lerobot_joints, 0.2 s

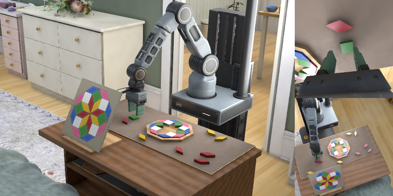R joints 15 26 119 1 35 -8, 441 -85 54, 1 0 -100, -15 -99 0, 48. Torso joints 440. Camera 1816 1235 861, -69 -63 -36, -68 74 1
{"j1.pos": 15.1, "j2.pos": 25.7, "j3.pos": 118.8, "j4.pos": 1.5, "j5.pos": 35.4, "j6.pos": -7.7, "grip.pos": 51, "t1.pos": 440.2}

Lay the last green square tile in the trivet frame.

{"j1.pos": 16.5, "j2.pos": 27.8, "j3.pos": 117.3, "j4.pos": 1.5, "j5.pos": 34.9, "j6.pos": -11.0, "grip.pos": 51, "t1.pos": 440.3}
